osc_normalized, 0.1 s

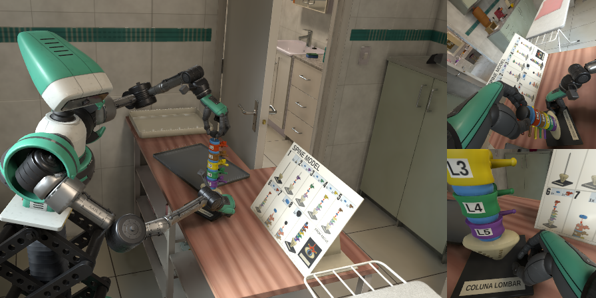R 565 146 25, -25 53 -81, 89 46 2, 2, tips 20 35 122, 17 59 123, 6 44 73, -10 41 65, -21 39 58. L 534 190 321, 0 1 -100, -91 41 1, 24, tips 15 -27 124, 23 -65 125, 6 -67 124, -10 -43 55, -22 -42 51. Base. Camera 495 -1347 958, 5 91 -41, 100 -2 7

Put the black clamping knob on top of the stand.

[0.000, 0.000, 0.000, 0.000, 0.000, 0.000, 0.74, 0.000, 0.000, 0.000, 0.000, 0.000, 0.000, 0.000, 0.000, 0.000, 0.000, 0.000, 0.000, 0.000, 0.000, 0.000, 0.001, -0.002, -0.003, 0.000, 0.000, 0.000, 0.82, -0.002, 0.011, 0.006, 0.000, 0.000, 0.000, 0.000, 0.000, 0.000, 0.000, 0.000, 0.000, 0.000, 0.000, 0.000, 0.000, 0.000, 0.000]
